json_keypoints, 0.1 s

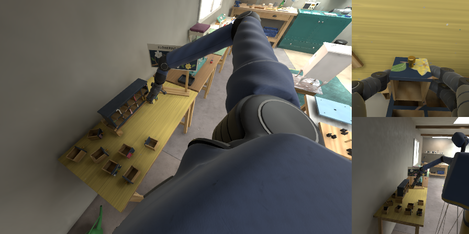R 772 -439 159, 39 12 -91, -28 96 1, 65, tips 0 -44 176, 15 43 178, -15 43 178. Base. Camera 110 -61 863, 43 -42 -80, -70 -71 0
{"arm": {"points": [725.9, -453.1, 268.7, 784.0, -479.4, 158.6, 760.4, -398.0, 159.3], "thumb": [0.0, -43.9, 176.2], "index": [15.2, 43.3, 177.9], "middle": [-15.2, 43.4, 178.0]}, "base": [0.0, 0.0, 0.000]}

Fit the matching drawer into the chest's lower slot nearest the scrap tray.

{"arm": {"points": [730.1, -452.3, 269.1, 786.2, -471.3, 159.1, 766.8, -404.4, 159.6], "thumb": [0.0, -29.7, 173.4], "index": [15.2, 32.4, 176.0], "middle": [-15.2, 30.6, 176.1]}}
